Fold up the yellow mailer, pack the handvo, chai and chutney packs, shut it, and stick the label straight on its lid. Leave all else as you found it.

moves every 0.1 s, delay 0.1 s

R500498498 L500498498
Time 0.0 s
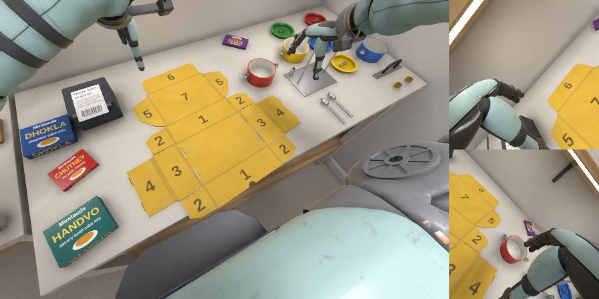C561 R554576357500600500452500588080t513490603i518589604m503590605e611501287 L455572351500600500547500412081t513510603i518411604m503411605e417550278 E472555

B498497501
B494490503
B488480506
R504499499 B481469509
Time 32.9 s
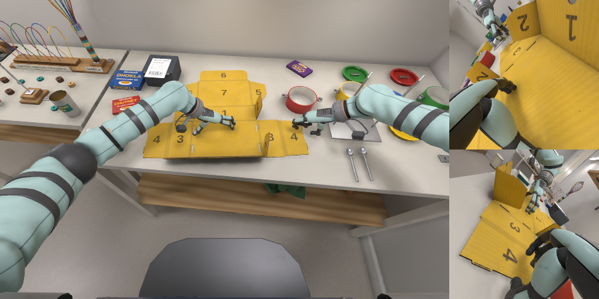C557 R567630353486599504405485529025t513513590i513565591m506537562e619564284 L491636357500600501402500480081t513528592i517394592m503391590e423587298 E500552

hold
hold
R498510502498499497500
R496519503498499494500
R496515502499499495500
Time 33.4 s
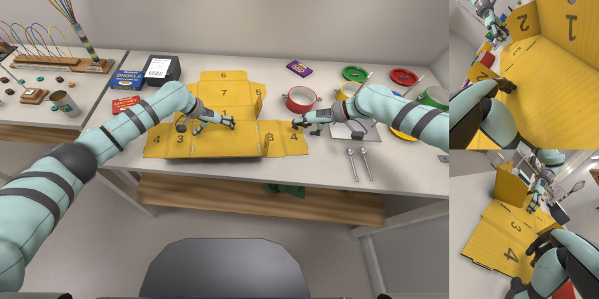C557 R566633354489599503405489528025t513513590i513565591m506537562e617566286 L491636357500600501402500480081t513528592i516394592m503391590e423587298 E500552

R495508500
R493503500500500500500
R492501500500500502500
R494498500502500508500i500501500e500505497
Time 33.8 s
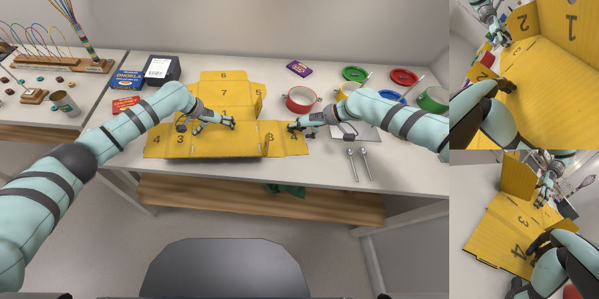C557 R564636354492600502404491527025t513513590i513565591m506537562e616567287 L491636357500600501402500480081t513528592i516394592m503391590e423587298 E500552

R498494500504500514500t501500500e504511490
R499490499505500517500t501501500e504520485
R498487499505500518500e502524484
R497484499505500517500e500521485
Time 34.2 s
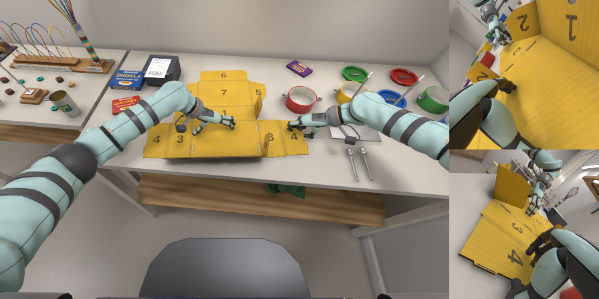C557 R563632354472596508408471526027t512512591i513566591m506537562e617574282 L491636357500600501402500480081t513528592i517394592m503391590e423587298 E500552

R494481499504500514500t502503499e498518488
R488478500503500512500e497517490
R483478500503500510500e496516492
R478482499502500506500t503504499e495514495
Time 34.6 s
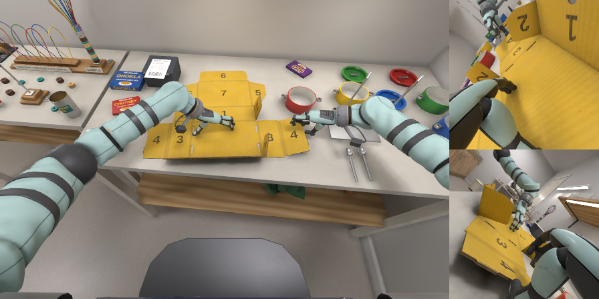C557 R560624354454588513415452524027t512511591i513566591m506537562e617580277 L491636357500600501402500480081t513528592i516394592m502391590e422587298 E500552

R475488500e494511498
R474496500499500500500t504504499e492511501
R474500500499500498500
R478495500498501495500t503499501
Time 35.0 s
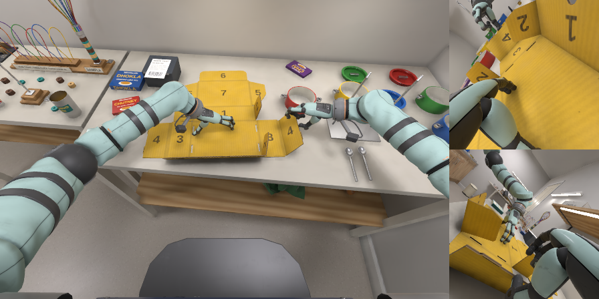C557 R552617354453587513416451524020t514518588i513566591m506537562e615582279 L491636357500600501402500480081t513528592i516394592m502391590e423587298 E500552

R481487500498501493500t502495502
R479480500498500492500t501494502
R475477499498500492500t499496501
R470478499497500492500t497498501
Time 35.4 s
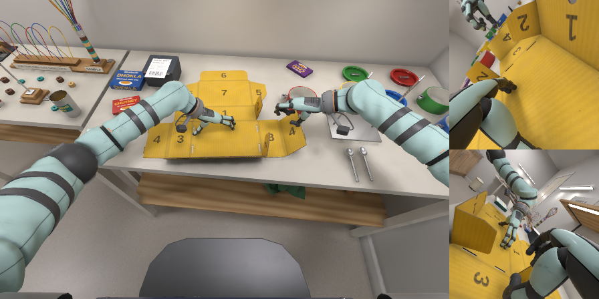C557 R544612353464593510411462525024t516514590i513566591m506537562e616574283 L492636357500600501402500480081t514528592i517394592m503391590e423587298 E500552

R465482500497500492500
R462487500498500492500
R461493499498500493500
R462499499498500494500
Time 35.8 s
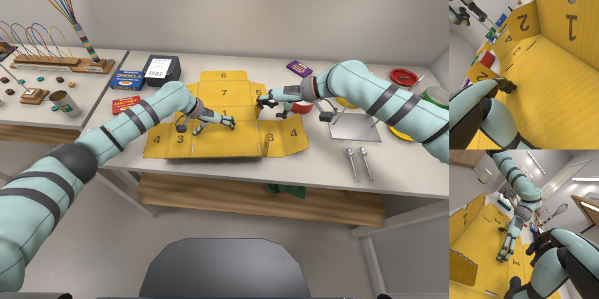C557 R529605353475597507407474527025t513513591i513566591m506537562e609567293 L492636357500600501402500480081t513528592i517394592m503391590e423587298 E500552

R464505500498500494500
R467510500498500494500
R472513500499500495500
R477515499500500497500
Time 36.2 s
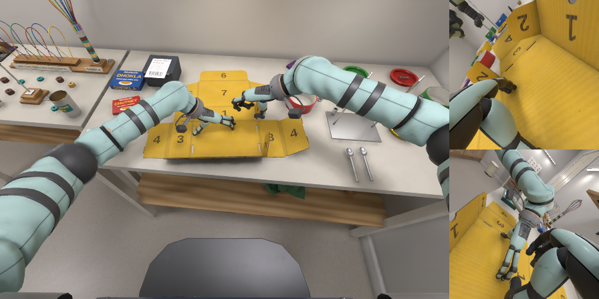C557 R514609352484599504405484527025t513513591i513566591m506537562e599567301 L492636357500600501402500480081t513528592i517394592m503391590e423587298 E500552

R484513499e487504506
R502494500502500506500
R522474500503500513500
R538475500503500510500
